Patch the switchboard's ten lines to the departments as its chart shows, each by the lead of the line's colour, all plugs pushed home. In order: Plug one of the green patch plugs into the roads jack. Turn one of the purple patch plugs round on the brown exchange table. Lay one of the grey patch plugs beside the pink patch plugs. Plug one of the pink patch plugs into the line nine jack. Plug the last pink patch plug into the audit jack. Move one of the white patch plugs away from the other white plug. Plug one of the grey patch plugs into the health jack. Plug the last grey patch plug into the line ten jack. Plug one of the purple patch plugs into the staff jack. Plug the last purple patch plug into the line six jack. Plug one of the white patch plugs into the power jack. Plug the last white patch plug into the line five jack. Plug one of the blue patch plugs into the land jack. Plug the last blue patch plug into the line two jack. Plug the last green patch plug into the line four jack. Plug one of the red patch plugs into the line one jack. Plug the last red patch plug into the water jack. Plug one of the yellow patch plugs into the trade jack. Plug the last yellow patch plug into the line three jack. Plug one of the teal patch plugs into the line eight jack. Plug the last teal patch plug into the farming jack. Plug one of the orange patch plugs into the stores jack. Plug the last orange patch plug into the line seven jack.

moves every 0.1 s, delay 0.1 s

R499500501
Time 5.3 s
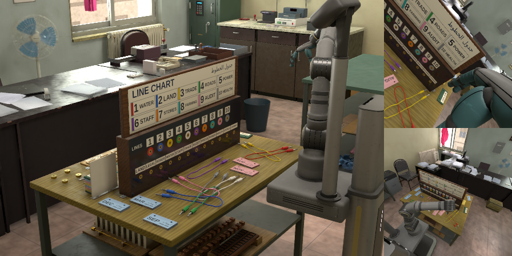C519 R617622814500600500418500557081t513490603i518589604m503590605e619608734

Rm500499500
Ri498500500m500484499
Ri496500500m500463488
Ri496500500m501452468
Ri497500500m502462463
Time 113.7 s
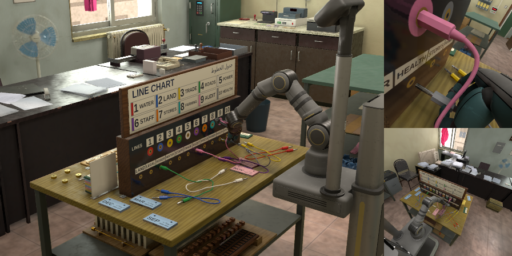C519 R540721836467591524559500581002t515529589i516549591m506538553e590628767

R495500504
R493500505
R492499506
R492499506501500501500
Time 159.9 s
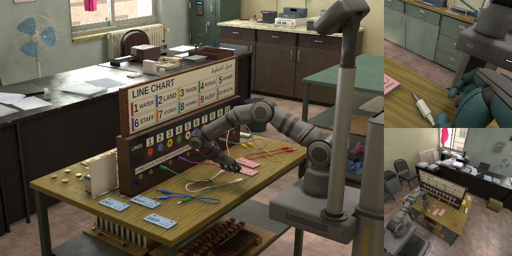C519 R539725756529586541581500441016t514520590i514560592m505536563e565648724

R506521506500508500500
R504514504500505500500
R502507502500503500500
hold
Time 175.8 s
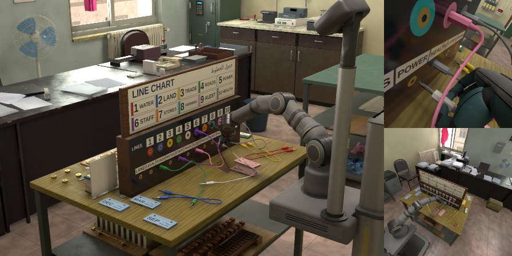C519 R531720824465592520552501585001t517530590i515549592m505537553e586643741

hold
R500500500
hold
hold
R499500501
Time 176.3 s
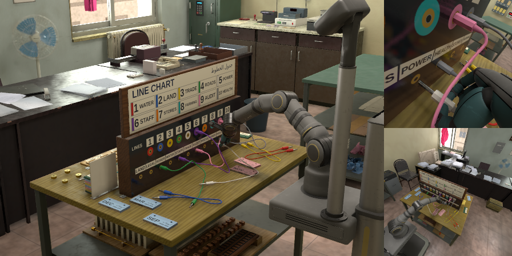C519 R531720824464592518548502588001t517530590i515549592m505537553e587642741

R498500503501500499500
R497500503
R496500504
R494499504
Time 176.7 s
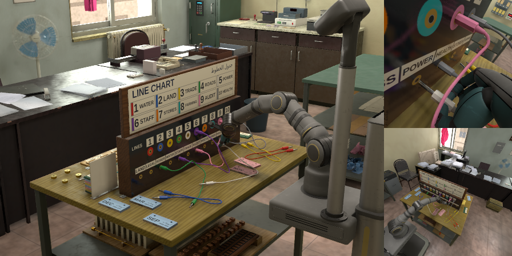C519 R530721825465592519548500588001t517530590i515549592m505537553e586644741

R492500505
R491500505
R491500506500500501500
R491500507
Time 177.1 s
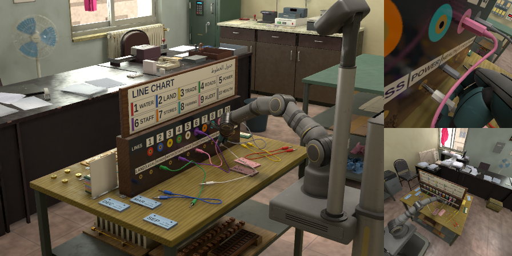C519 R527721826465592518548501588001t517530590i515550592m505537553e584647742

R490499508501500501500
R488500508501501501500
R487500508
R486500508
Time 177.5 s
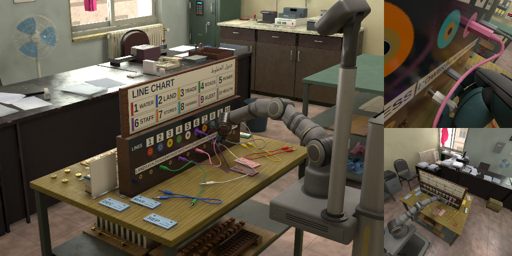C519 R525720828464591520549501587001t515530589i515550592m505537553e583651743

R485500509
R486500508
hold
hold
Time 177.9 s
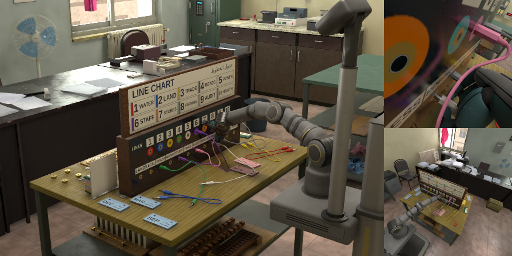C519 R524720830464591520550501587002t513530589i515550592m505537553e581655744

hold
R491500505
R489500505
hold
R491500504
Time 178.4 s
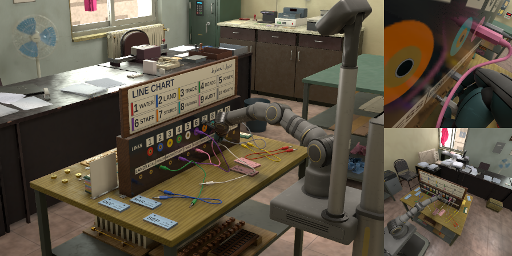C519 R523720830464591520550501587002t512530589i515550592m505537553e581656744

hold
hold
R494500501
R497500499t505519489i505479484m500500502
R498500499t503505498i502494495m500499506
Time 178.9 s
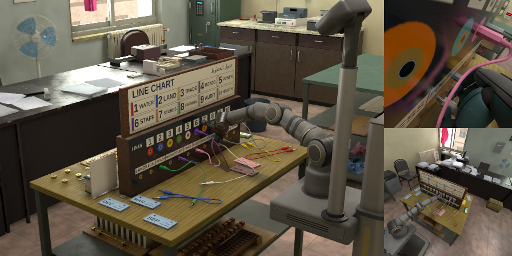C519 R523720830464591520549500587002t513529589i515550592m505537553e581655744

R497500499500499500500t501494502i499506499m500499507
R497500499t501491503i499508499m500500505
R499500499500500500500t501491502i499507499m500500503
R504501497502504502500t501493500i499505499m500500503
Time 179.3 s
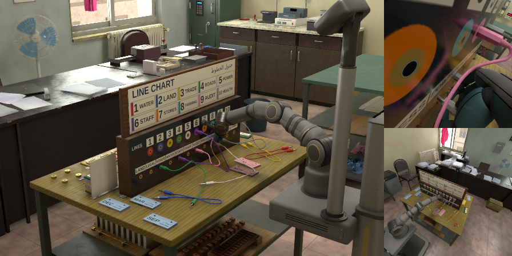C519 R522720830463591520549500587012t514523591i514557591m505537559e581654744

R508501495504508505500t501495500i500503500m500500504
R511501494506511507500t501497499
R512501494505511507500t500505498i501496499m500500502
R508502496504508505500t500516495i502487495m500500499
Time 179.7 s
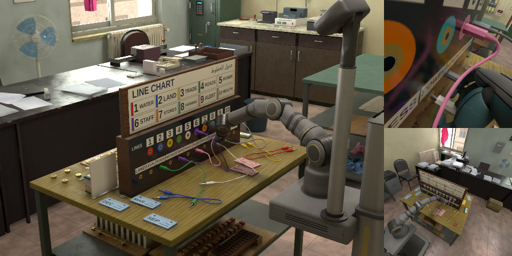C519 R525720828460587530558499581016t515519590i514559591m505536562e581649741

Rt502524490i504479489m500500497
Rt503523488i504480488
Rt500493502i499506504m500500502
Rt500492502i499507504m500500502
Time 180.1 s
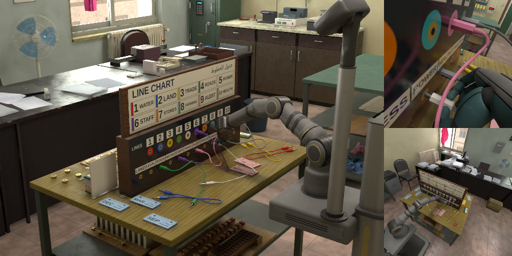C519 R526720828459585533561499579004t515528589i515552589m506536559e581648740

Rt500496501i500500502m500500503
Rt501510496i502487494m500500499
Rt503523489i505476485m500500497
Rt504526484i506476482m500500497
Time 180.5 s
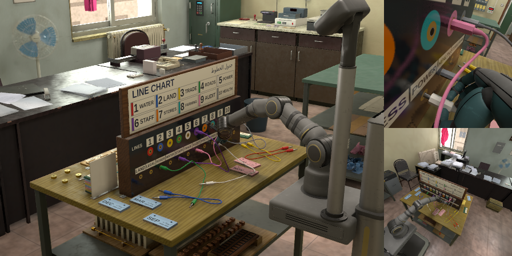C519 R526720828459585533561499579004t515527589i515550590m506536560e581648740

Rt503522487i505480486m500500497
R498499501t502519490i503483489m500500497
R495500503t502515493i503486492
R491500505t502516491i503484490m500500497
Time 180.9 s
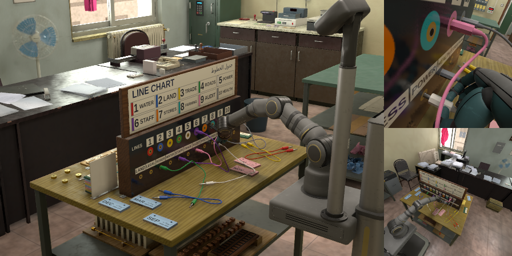C519 R526720828459585533561499579003t514528590i516550591m506536557e581648740

R488500507t503519488i504481487
R487500508t505522486i505479485m500500498
R488500507t506524484i505477482m500500498
Rt507525483i506475480m500501498
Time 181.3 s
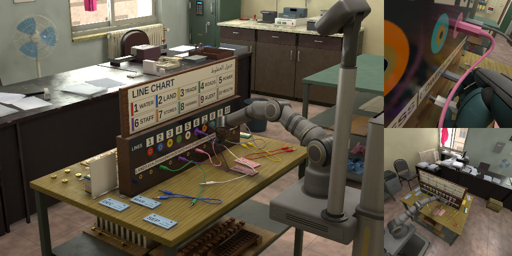C519 R524720830459585533562499579002t511529589i515550591m506537554e580652741

R492501504
Rt508525482m500501499
Ri507474479
hold
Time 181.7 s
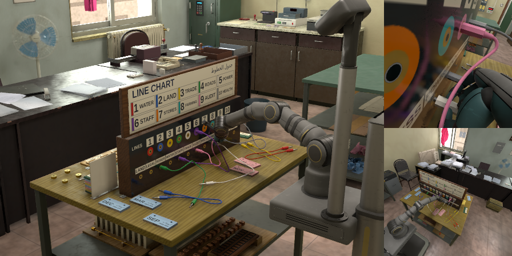C519 R523720830459585533562499579002t511530589i515551592m506538553e579653742

R495500503
R493500504
R491500506
hold
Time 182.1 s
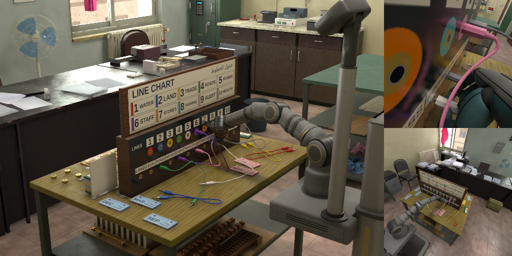C519 R522720831459585533562499579002t511530589i515551592m506538553e579654742

hold
hold
R497501502t508525482
R499500500t507519489i505480486m500500502
R500500499t504505499i501494496m500500505
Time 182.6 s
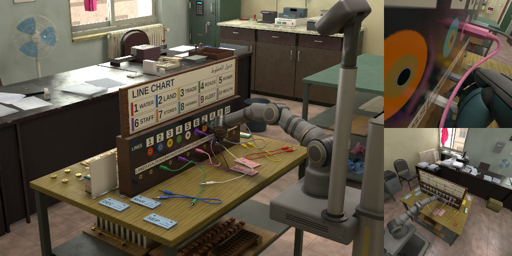C519 R522720831459585533562499579002t511530589i515551592m506538553e579654742

R501500498t503492502i499506499m500498507
R502497497t503490502i499508499m500499507
R505494495t503489502i499509500m500500506
R512491491t502492500i499507500
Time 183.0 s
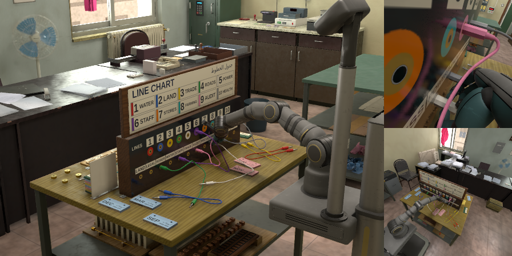C519 R523719830459585533561499579011t514523591i514556591m506536560e580651741

R518488486t501494499i499505500
R525487480499499500500t500498499i500501500
R531487475t499502500i500498501
R537489470499498500500
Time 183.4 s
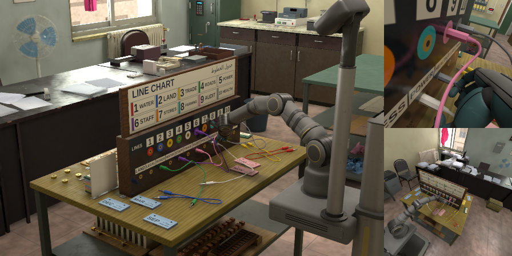C519 R529715825458585532560499580020t515517590i514561591m506537563e585639737

R539491465499497499500t499503500i500498500
R537493460498494499500t500502500
R532494455498492499500
R526496449499488499500
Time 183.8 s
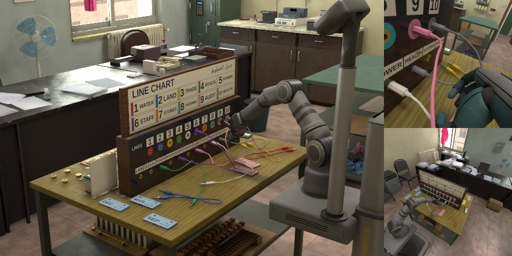C519 R542712812457585529556500583015t514521591i514559591m506537563e592624728

R519498443499485499500
R511500438499481499500
R504502437499478499500
R495505440499477499500
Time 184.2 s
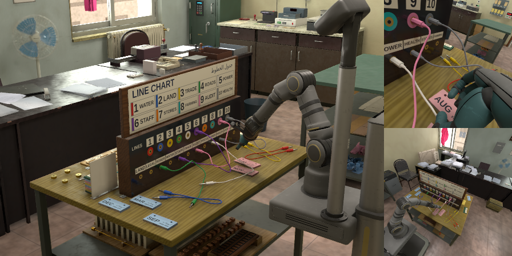C519 R549711791453586521540500592015t514521591i514559591m506537563e599615715

R487509446499477499500
R477514453499477499500
R470518460499477499500
R463520466499477500500
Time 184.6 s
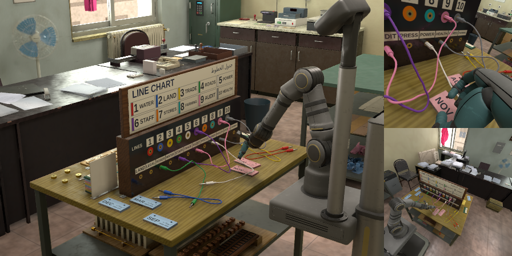C519 R544715771450587506512500599015t514521591i514559591m506537563e601613712

R460522471499478500500
R461523476500480500500
R464524480500484500500
R470523486500488500500
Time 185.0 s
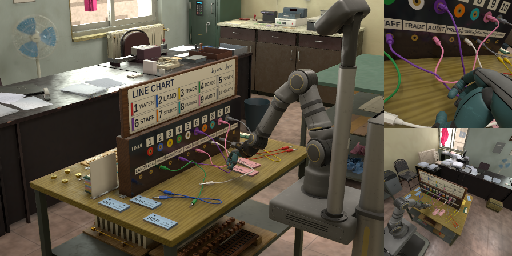C519 R530723761451587493486500599015t514521591i514559591m506537563e595618720

R476520491500492499500
R483515496
R489511498500498499500
hold
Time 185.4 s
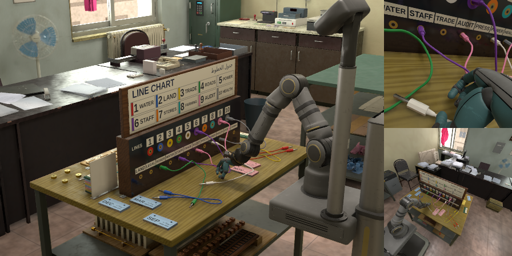C519 R522730757453588488477501597015t514521591i514559591m506537563e590623724

R498502500
hold
hold
R494503499500498501500
R488506498500497501500
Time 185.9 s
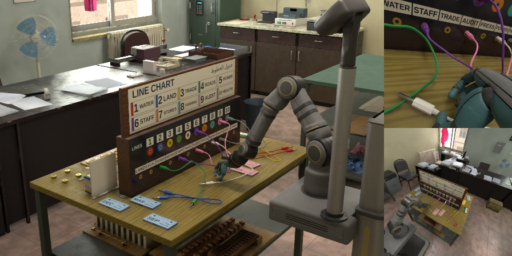C519 R521731757453588488476501597015t514521591i514559591m506537563e589624725

R484510497500497501500
R485513497500497500500
R490513498
R495511499
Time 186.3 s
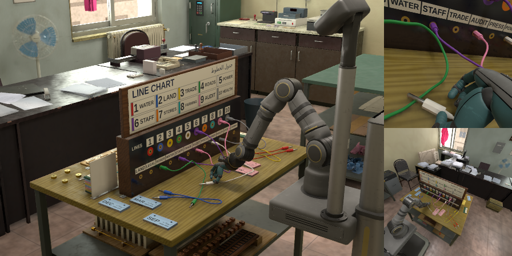C519 R516735756453587486472500596015t514521591i514559591m506537563e585628728

R499507500
hold
R500500501
hold
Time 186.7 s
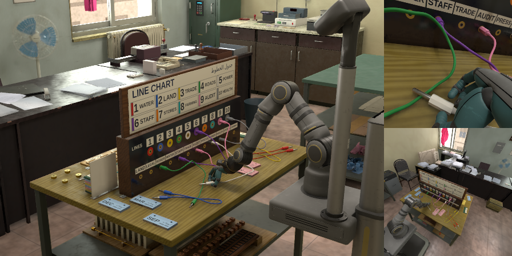C519 R515737755453587486472500596015t514521591i514559591m506537563e584630729

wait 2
R500500500
Rt500503500i500495500
hold
Rt500503500
Rt500503500i500495500
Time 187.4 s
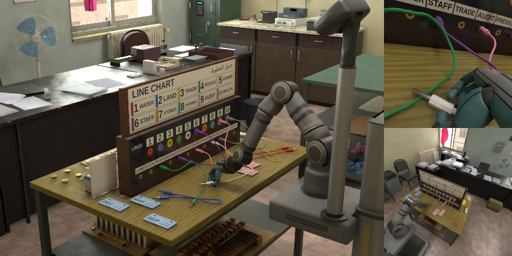C519 R515737755453587486472500596011t514523591i514555591m506537563e584630728

Ri500495500
Rt500500499i501495500
Rt500497499i501495500
Rt500497500i501495500
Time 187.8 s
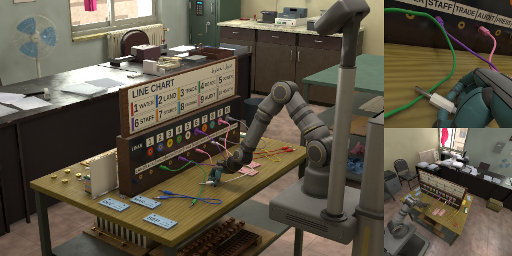C519 R515737755453587486472500596007t514524591i515550592m506537563e584629728

Ri500495500
Rt500501500i500499500
Rt501512495i502491494m500500498
Rt502523489i504483486m500500497
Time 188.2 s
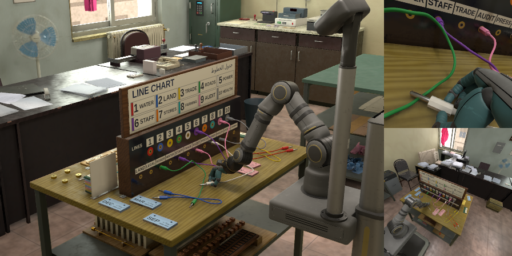C519 R515737755453587486472500596008t514522591i516547592m506537563e584629728

Rt504528482i505477478
Rt504526483i503478479m500500497
R501498501t506527482i505476479m500500497
R502496501500501501500
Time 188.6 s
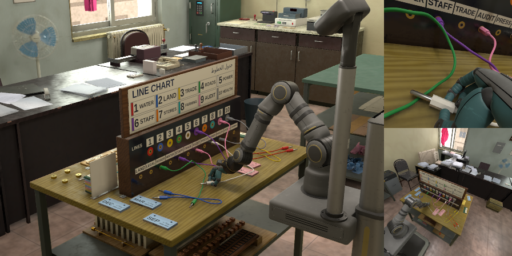C519 R515737755453587486472500596003t513526590i516546591m506537559e584629728

R503491500500503501500m500500497
R505487500500506501500i506475478
R507480500500509501500e506485486
R509475502500513501500m500500498
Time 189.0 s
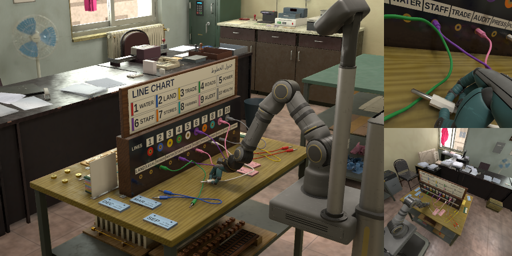C519 R516734756452587488477500597003t513527590i516547592m506537556e586626725

R510470502500516500500
R510467503500519500500
R509465505500521500500m500501498
R508464507500522500500
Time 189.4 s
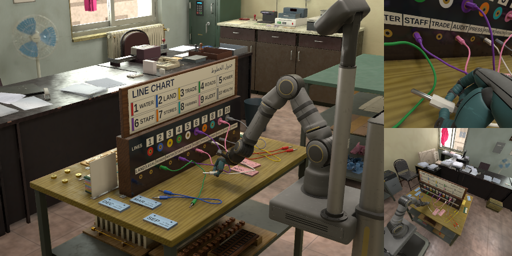C519 R519723757450586499497500600003t513527590i516547592m506537554e589619715

R506465510500522500500
R502466514500523500500
R497467519499523500500
R492468524499523499500
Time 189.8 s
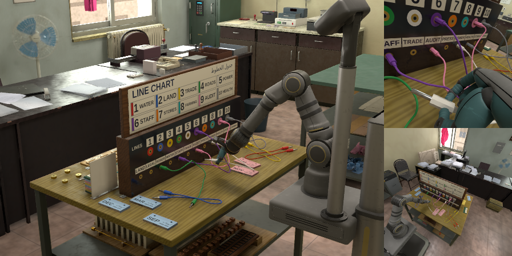C519 R521710761451586513524499597003t513527590i516547592m506538553e591615709

R487471529499522498500
R482475534498521497500
R477480537497518496500
R474485538496515494500
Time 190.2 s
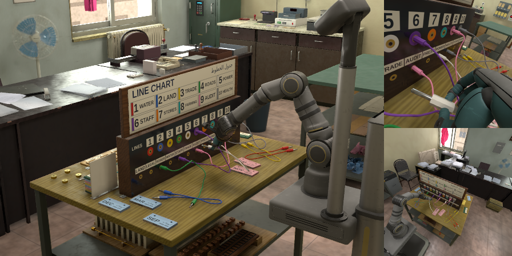C519 R516700772458588523549500587003t513527590i516547592m506538553e586620714

R473491535496511494500
R474496530497508495500
R479499523498504497500
R485500515499502498500
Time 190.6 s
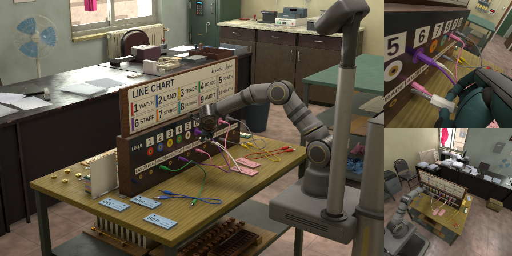C519 R507698784468592524560500580003t513527590i516547592m506538553e576631722

R492499509
hold
hold
hold
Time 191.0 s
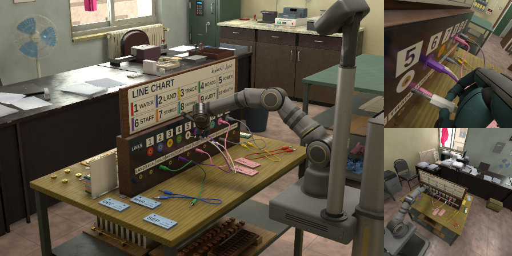C519 R504698787470592523561500579003t513527590i516547592m506538553e573634723

R499500501502506502500
R498500502503512502500
R497501503502511502500
R496500504
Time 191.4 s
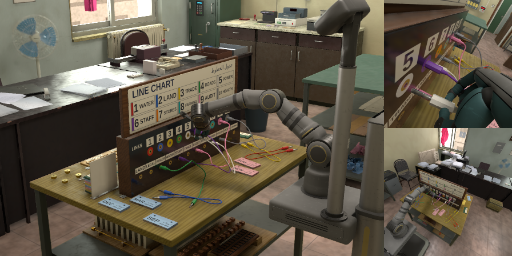C519 R503698787470591529569499573003t513527590i516547592m506538553e571637723

R496500505
R494499505
R493500506
R491499507
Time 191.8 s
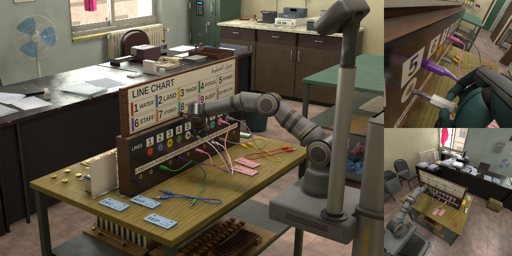C519 R501698789471591529570500572003t513527590i516547592m506538553e569641723

R491500507
R492499506501499501500
R492499506t506526480i506475478
R490499508502499502500
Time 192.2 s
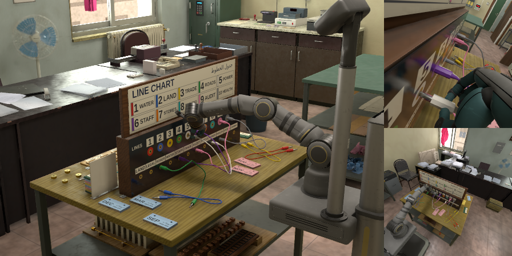C519 R499698791470591529569500572003t513527590i516547592m506538553e567645724

R488501509501499502500
R488500509502498502500
R487499510t506525482
R488500510501498501500
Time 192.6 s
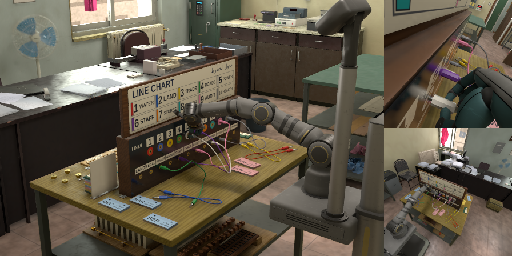C519 R495698793468590530568500573003t512528590i515547592m506538553e564650724

hold
hold
hold
R498500502t506519488i505478484
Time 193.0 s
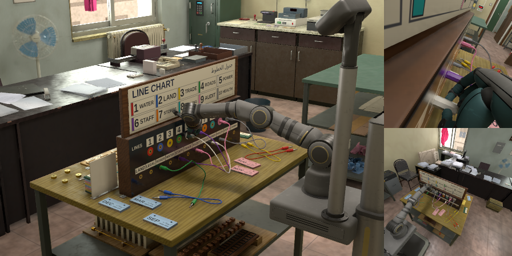C519 R495698794467589531568500573002t510528589i515548592m506538553e563652724

R501500500t503507497i502491496
R502500499t500499500i500499500
R502500499t500499500i500501500
R503498498t500498499i500501499
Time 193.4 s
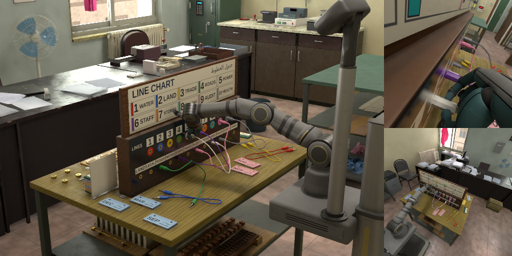C519 R495698794467589531568500574005t510527590i515550593m506538553e565649724

R506495496t500498499i500501499
R511492491t500495500i499506499m500500501
R516490486500499501500t502491500i498510498m500499504
R522491479501498501500t503495501i499508499m500500505
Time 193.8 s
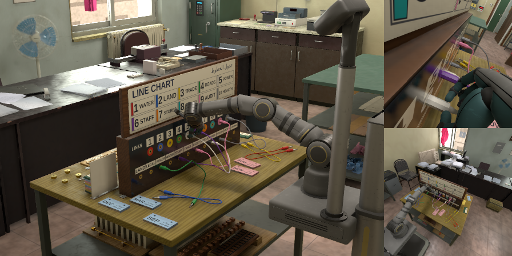C519 R498695791466589530567500574012t510522590i515555592m506538554e568642724

R527493473501496501500t503498501i499504500m500500505
R532498466501495501500m500500505
R534501461501494501500t501501500i500499500
R536505458501494501500t501501500m500499503
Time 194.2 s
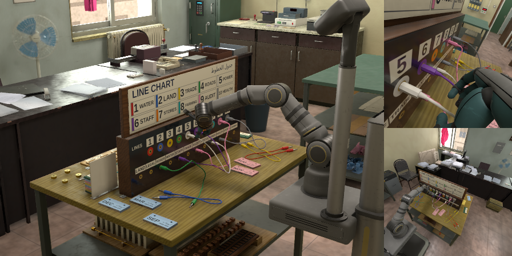C519 R508694780463588530563500578016t513520591i514559592m506537560e579626718

R536506459501494501500
R533506463500495501500m500499502
R528505468500495501500
R521503476
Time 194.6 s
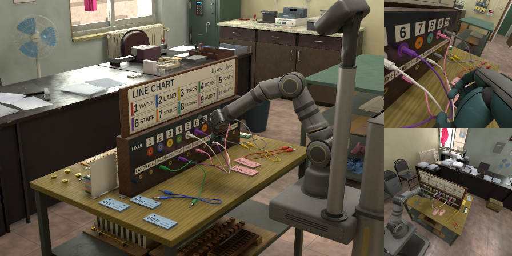C519 R520696766459586529557500582015t514520590i514558591m506536562e590616709

R514502484500498500500
R508501492500499500500
hold
hold
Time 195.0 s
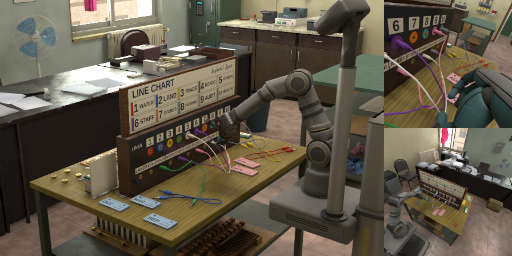C519 R524696761458586528555500583014t514521590i514558591m506536563e593613706

hold
hold
R500500501
hold
R499500502
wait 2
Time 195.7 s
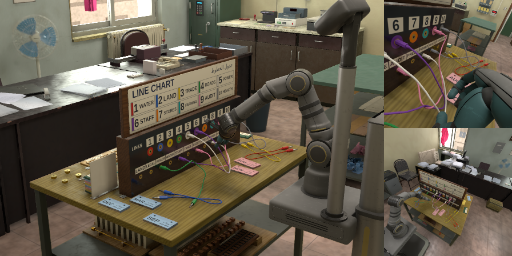C519 R523696762458586528556500583014t514521590i514558591m506536563e593614706

hold
hold
B503507500
B509520500
B516535500
